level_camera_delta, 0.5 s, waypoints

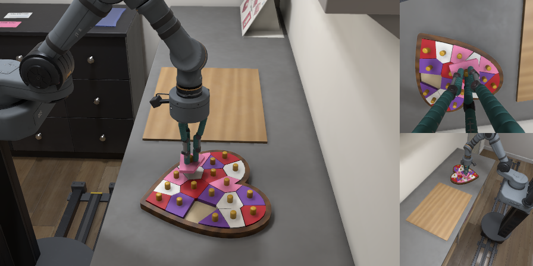R -29 739 977, -1 100 0, -47 -1 89, 14. Base. Camera 1622, 0 56 83, 100 0 0

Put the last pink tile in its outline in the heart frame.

R523509377499537499494
